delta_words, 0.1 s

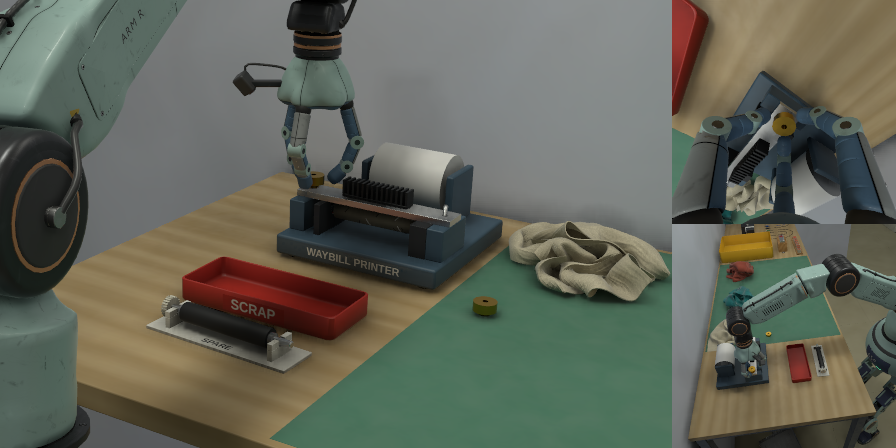R -13 421 1363, 0 100 -2, 38 2 92, 35, tips 0 -26 147, 22 12 147, -22 13 147. Base. Camera 519, 1 34 94, 100 -4 0

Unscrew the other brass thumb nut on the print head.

R right 0 cw 28 tipright 1 open 1t500500500i500500500m500500500 B500500500
